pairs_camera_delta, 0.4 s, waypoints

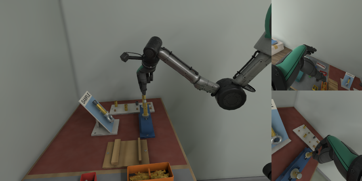R 34 1 742, 7 94 34, -25 -31 92, 5, tips 16 34 125, 16 62 125, 7 45 70, -10 41 62, -21 40 56. L 116 -217 79, -49 41 77, 79 -18 59, 96, tips 15 12 123, 21 -106 124, 4 -106 125, -13 -107 122, -28 -104 102. Base. Camera 398, -7 -94 -33

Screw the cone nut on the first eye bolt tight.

R: position x=+0 y=+0 z=+0 grip=+6 thumb thumb_x=-6 thumb_y=-4 thumb_z=+0 index index_x=+5 index_y=+3 index_z=+0 middle middle_x=+0 middle_y=+0 middle_z=+0 ring ring_x=+0 ring_y=+0 ring_z=-1 little little_x=+0 little_y=+0 little_z=+0 | L: position x=+0 y=+0 z=+0 | base forward=+0 left=+0 turn_left=+0.0
